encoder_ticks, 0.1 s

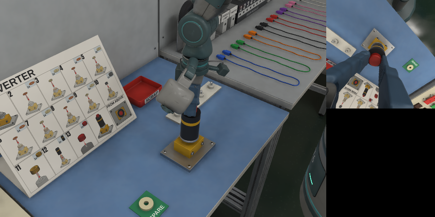R joints 6 36 119 1 24 -13, 499 -44 172, 1 1 -100, -11 99 1, 28. Torso joints 337. Base. Camera 334 632 748, 26 -73 -64, -94 -34 1
2112,2462,3403,2062,2316,1903,28,337,0,0,2048

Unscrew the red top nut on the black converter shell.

2114,2457,3414,2052,2315,1580,18,337,0,0,2048
